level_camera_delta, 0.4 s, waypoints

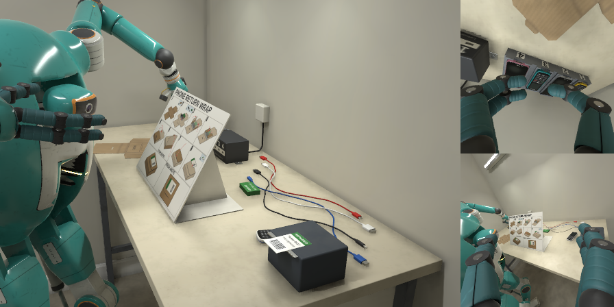R -249 136 598, 52 9 85, 81 27 -52, 126, tips 0 -75 146, 12 74 147, -12 74 147. L -161 367 1563, 31 90 32, -71 -1 70, 30, tips 0 24 130, 12 -23 130, -12 -23 130. Base. Camera 497, 0 32 95, 100 -1 0

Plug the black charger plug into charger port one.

R499500499500500500500 L499499499500500500499t500500500i500500500m500500500 B500507490
